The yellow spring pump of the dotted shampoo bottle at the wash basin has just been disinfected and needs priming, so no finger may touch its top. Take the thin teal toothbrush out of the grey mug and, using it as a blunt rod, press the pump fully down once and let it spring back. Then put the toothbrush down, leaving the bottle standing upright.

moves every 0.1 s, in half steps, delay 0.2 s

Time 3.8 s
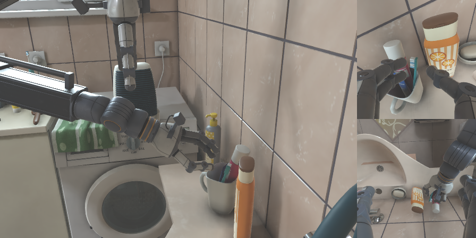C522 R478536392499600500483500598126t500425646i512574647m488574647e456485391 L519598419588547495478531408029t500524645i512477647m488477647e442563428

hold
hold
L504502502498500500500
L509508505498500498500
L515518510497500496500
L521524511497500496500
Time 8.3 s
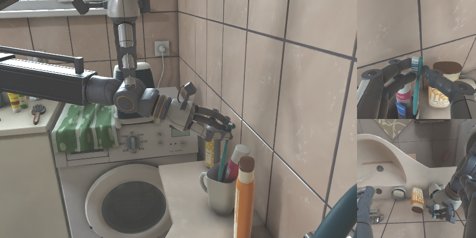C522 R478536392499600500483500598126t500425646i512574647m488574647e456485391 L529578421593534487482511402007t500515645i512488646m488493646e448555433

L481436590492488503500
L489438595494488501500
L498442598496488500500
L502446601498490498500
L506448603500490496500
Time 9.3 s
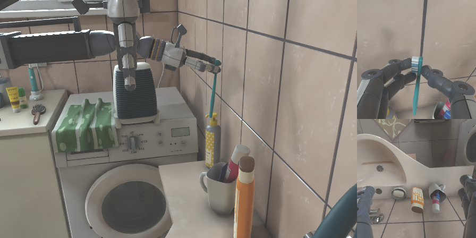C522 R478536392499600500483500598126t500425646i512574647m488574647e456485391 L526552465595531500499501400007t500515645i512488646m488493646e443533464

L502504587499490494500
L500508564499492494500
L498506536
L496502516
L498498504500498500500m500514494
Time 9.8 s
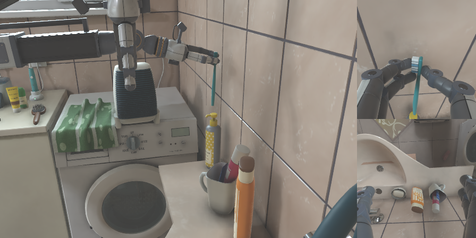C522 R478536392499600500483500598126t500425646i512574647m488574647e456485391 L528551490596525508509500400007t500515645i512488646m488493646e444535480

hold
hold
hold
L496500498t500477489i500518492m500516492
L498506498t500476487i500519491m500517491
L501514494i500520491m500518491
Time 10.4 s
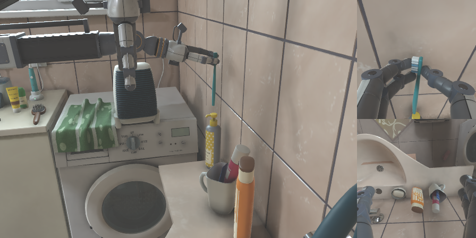C522 R478536392499600500483500598126t500425646i512574647m488574647e456485391 L528552491596526509510500400007t500515645i512488646m488493646e444536481

L501520494
L501520494
L498520496
L498520496
L498518498
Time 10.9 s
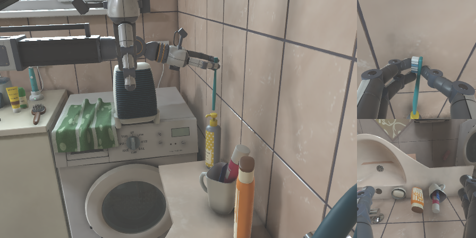C522 R478536392499600500483500598126t500425646i512574647m488574647e456485391 L528556490596525509510500400007t500514645i512488646m488493646e445539480

L498518500
L498520500
L498518500
L498514500
L498512500
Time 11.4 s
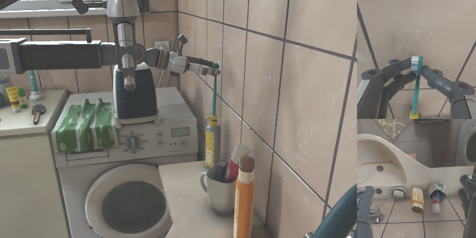C522 R478536392500600500483500598126t500425646i512574647m488574647e456485391 L529560489596525509510500400007t500514645i512488646m488493646e445543480

L500512500
hold
hold
hold
hold
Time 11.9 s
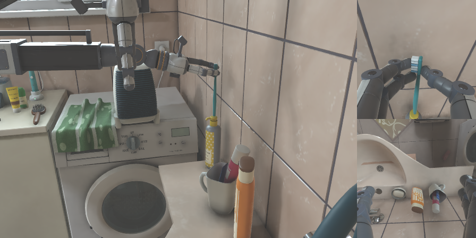C522 R478536392500600500483500598126t500425646i512574647m488574647e456485391 L528560489597524509510500400007t500514645i512488646m488493646e445544480

hold
hold
hold
hold
hold
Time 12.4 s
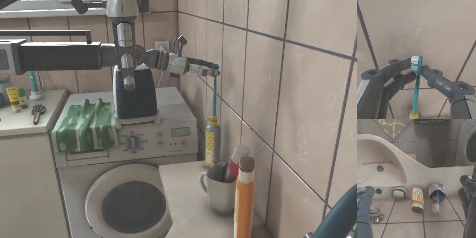C522 R478536392500600500483500598126t500425646i512574647m488574647e456485391 L528560489597524509510500400007t500514645i512488646m488493646e445544480

hold
hold
hold
hold
L500506500
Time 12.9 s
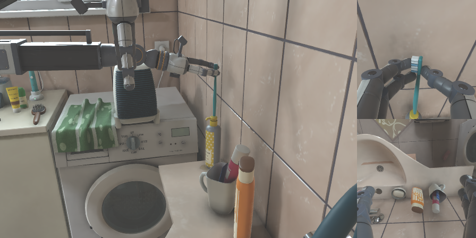C522 R478536392500600500483500598126t500425646i512574647m488574647e456485391 L528560489597524509510500400007t500514645i512488646m488493646e445544480

L500498500
L500484500
L498472500
L493466495503504504500
L487462492509506509500
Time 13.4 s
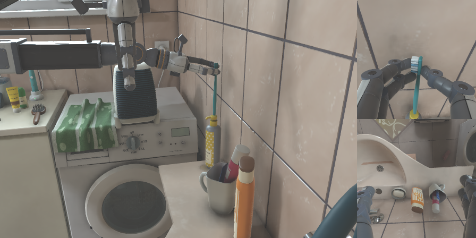C522 R478536392499600500483500598126t500425646i512574647m488574647e456485391 L529559489596525509510500400007t500514645i512488646m488493646e445542480

R496496500 L476468485516510514500
L468480478524512519500
L465498474525516523500
L465510472527518525500
L467524470527518525500
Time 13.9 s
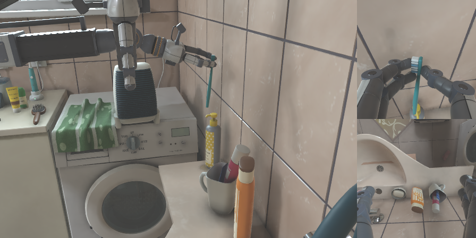C522 R478536392499600500483500598126t500425646i512574647m488574647e456485391 L526553487595531507504508400007t500514645i512488646m488493646e443533479

L470534468529518526500
L472544468527518525500
L474552469527518525500
L474562469527518527500
L476568469527518527500
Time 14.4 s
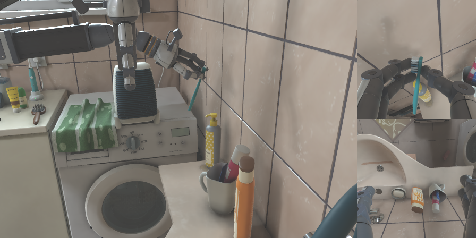C522 R478536392499600500483500598126t500425646i512574647m488574647e456485391 L517560479585552503483533407007t500514645i512488646m488493646e440530474

L478574469527520527500
L480578467527520527500
L479582469527520527500
L478584469527518525500
L478586469525518525500i500521490m500517492
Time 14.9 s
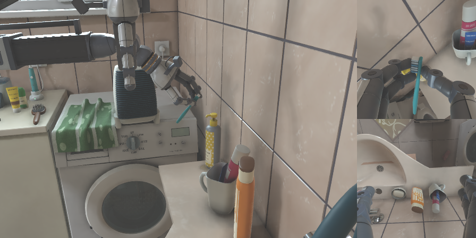C522 R478536392499600500483500598126t500425646i512574647m488574647e456485391 L512579471572569504460546421007t500514645i512488646m488493646e443536467

L478588467525520525500
L479588469527520527500
L479584469527522525500
L479584469525522525500
L478582469525522525500
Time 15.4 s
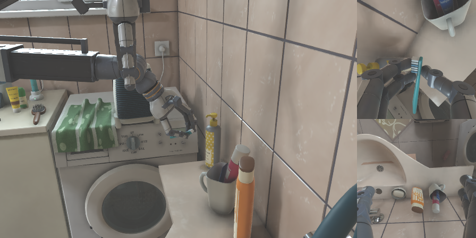C522 R478536392499600500483500598126t500425646i512574647m488574647e456485391 L506602463556582511437551441007t500514645i512488646m488493646e447549457

L478576467525522525500
L478572467525522525500
L479568469523520523500
L483564474520518520500
L488558482514514516500
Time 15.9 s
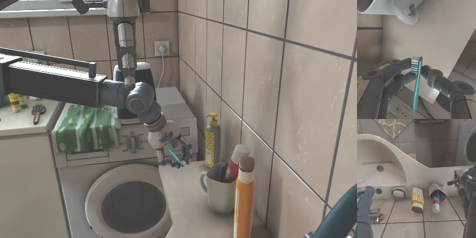C522 R478536392499600500483500598126t500425646i512574647m488574647e456485391 L501622456540589521417545467007t500514645i512488646m488493646e452563445

L493552489509508509500
L495544495503504504500
L496532498
L498518500
L500508500
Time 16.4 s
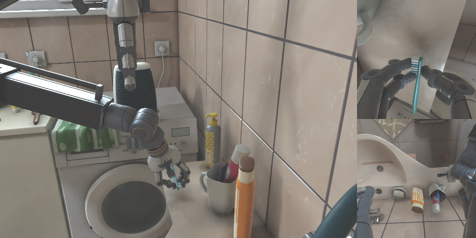C522 R478536392499600500483500598126t500425646i512574647m488574647e456485391 L498637451532591527409538480007t500514645i512488646m488493646e455575438

L498502502
hold
hold
L500504502
L500506502t500483492i500517493m500514494
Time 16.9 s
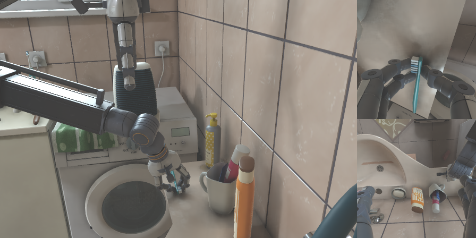C522 R478536392499600500483500598126t500425646i512574647m488574647e456485391 L498640451532591527409538481007t500514645i512488646m488492646e455577438

Lt500494498i500506498m500505498
Lt500501500i500499500m500499500
Lt500503500i500499500m500498500
Lt500504500i500498499m500498499
Lt500505501i500498499m500498499
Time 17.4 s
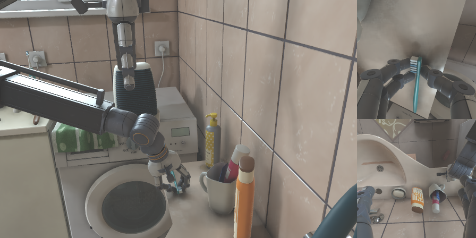C522 R478536392500600500483500598126t500425646i512574647m488574647e456485391 L498640451532591527409538481009t500514644i512485647m488490647e455577438

Lt500506501
L498504500t500506502
Lt500511503i500497500m500493500
L498502500t500513503m500492500
L498500500t500517504i500496500m500492500
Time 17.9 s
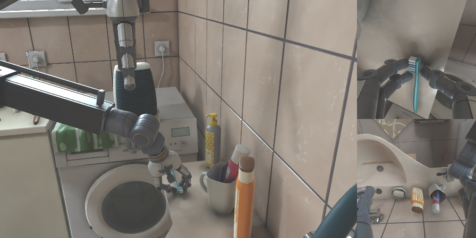C522 R478536392499600500483500598126t500425646i512574647m488574647e456485391 L498641451532591527409538481013t500514642i512482646m488487646e455578438

L496496500t500520504i500496500m500494500
L496490500t500522504i500496500m500495500
L494476499t500522503i500496500m500496500
L494456499t500521502i500496500m500495500
L490432497t500515500
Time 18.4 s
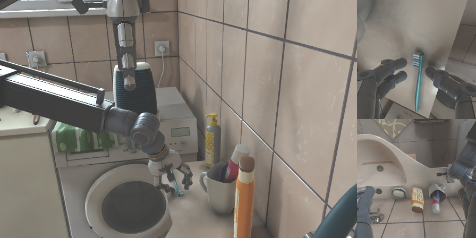C522 R478536392499600500483500598126t500425646i512574647m488574647e456485391 L499639451532591527409538481030t500524644i512477646m488477646e455577438

L489412493t500500499i500497500m500497500
L487404490t500486498i500503499m500504499
L487406490t500494500i500496500m500496500
L489424493t500495500
L493448495t500497500
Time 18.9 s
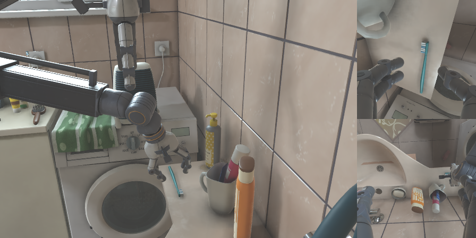C522 R478536392499600500483500598126t500425646i512574647m488574647e456485391 L497623450532591527409538481049t500539645i512473646m488473646e453563437

L494474497
L498488500
hold
hold
hold
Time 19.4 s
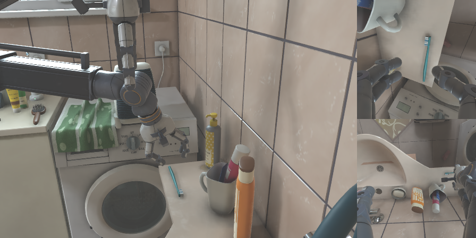C522 R478536392499600500483500598126t500425646i512574647m488574647e456485391 L495612449532591527409538481046t500532645i512470646m488469646e451553436

hold
hold
hold
hold
hold
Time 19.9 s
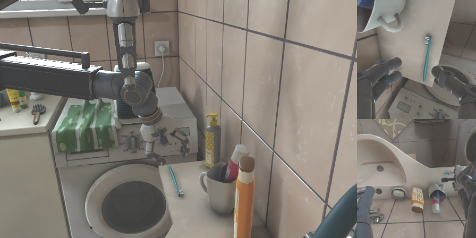C522 R478536392499600500483500598126t500425646i512574647m488574647e456485391 L496612449532591527409538481046t500532645i512470646m488469646e452553437

hold
hold
hold
hold
hold
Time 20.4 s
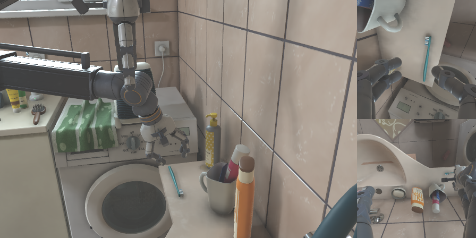C522 R478536392499600500483500598126t500425646i512574647m488574647e456485391 L496612449532591527409538481046t500532645i512470646m488469646e452553437

hold
hold
hold
hold
hold
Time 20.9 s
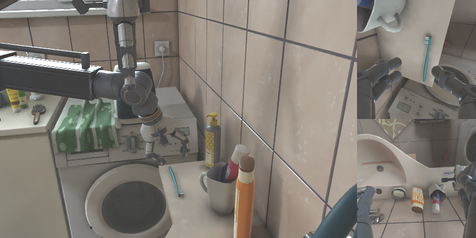C522 R478536392499600500483500598126t500425646i512574647m488574647e456485391 L496612449532591527409538481046t500532645i512470646m488469646e452553437

done
